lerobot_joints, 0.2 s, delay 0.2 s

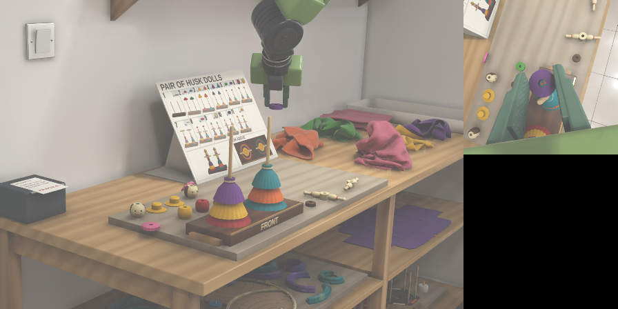R joints -7 51 89 -60 41 116, 1021 -25 1077, 30 -53 -79, -88 -48 -1, 30. Torso joints 816. Camera 95 1469 1389, 56 -80 -24, -81 -58 3
{"j1.pos": -6.7, "j2.pos": 51.1, "j3.pos": 89.3, "j4.pos": -60.1, "j5.pos": 40.6, "j6.pos": 115.7, "grip.pos": 29, "t1.pos": 815.6}

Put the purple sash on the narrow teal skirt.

{"j1.pos": -8.1, "j2.pos": 51.4, "j3.pos": 88.9, "j4.pos": -59.2, "j5.pos": 40.8, "j6.pos": 115.1, "grip.pos": 23, "t1.pos": 815.7}
